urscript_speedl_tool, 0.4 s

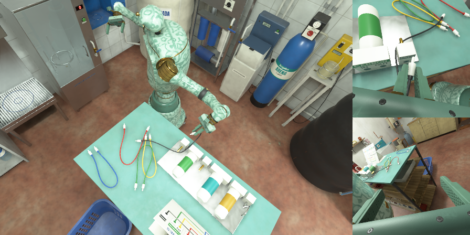R -373 944 1294, -5 31 -95, -95 29 14, 110. L 215 1063 546, -63 73 -27, -40 0 92, 14. Base. Camera 1186, 8 85 52, 100 -9 0

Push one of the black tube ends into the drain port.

speedl(in_tool([0.000, 0.000, 0.000, 0.00, 0.00, 0.00]), a=5) # right
rq_move(0) # right
speedl(in_tool([-0.101, 0.023, 0.087, 0.55, -0.09, -0.60]), a=5) # left
rq_move(255) # left
set_base([0.000, 0.000, 0.000])
